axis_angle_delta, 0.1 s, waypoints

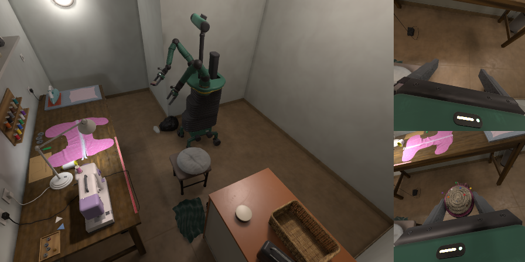R 557 -194 1020, 73 10 -67, 14 -99 0, 68. L 496 176 971, 58 -6 -81, -10 -99 0, 110. Base. Camera 999 2008 2211, -32 -67 -67, -92 40 4

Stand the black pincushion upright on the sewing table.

right position: 0.0 -0.1 0.0; rotation: 0.02 -0.06 -1.00 0.8; gripper: 6.7
left position: 0.0 -0.1 0.0; rotation: 0.13 -0.98 -0.11 0.6
base: 11.0 -0.4 -1.1
